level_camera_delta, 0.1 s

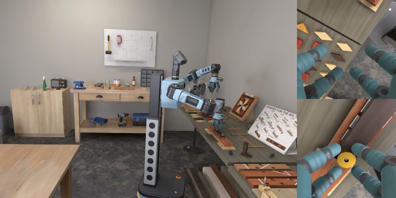R 604 583 1649, 0 100 0, -78 0 -62, 13, tips 19 -15 131, 19 15 131, -19 15 131, -19 -15 131. L 627 313 1925, 0 100 -1, -84 0 -55, 48, tips 19 32 131, 19 -32 131, -19 -13 131, -19 12 131. Base. Camera 660, 1 21 98, 100 -4 0

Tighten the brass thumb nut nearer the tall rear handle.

R500501500500577500499m500499500r500500500 L500500500500500500501t500500500i500500500m500500500r500501499 B500500500
